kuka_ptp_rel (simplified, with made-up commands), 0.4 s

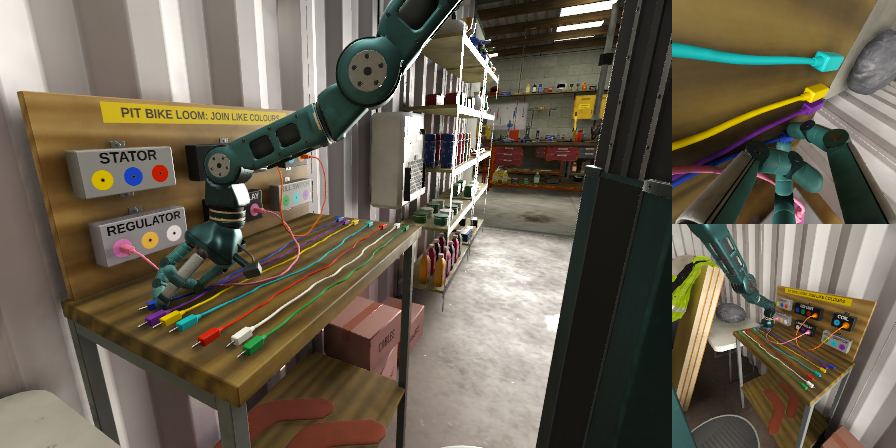R joints -8 33 35 6 -62 -46, 597 157 8, 47 58 -67, 42 52 74, 20, tips 0 29 105, 12 7 151, -11 7 151. Torso joints 830. Base. Camera 203 560 267, 25 -93 -27, -97 -25 -2

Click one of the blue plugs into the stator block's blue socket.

PTP_REL {A1 -2.45, A2 -11.11, A3 26.87, A4 -1.32, A5 -14.84, A6 7.67}
GRIP(5.3)
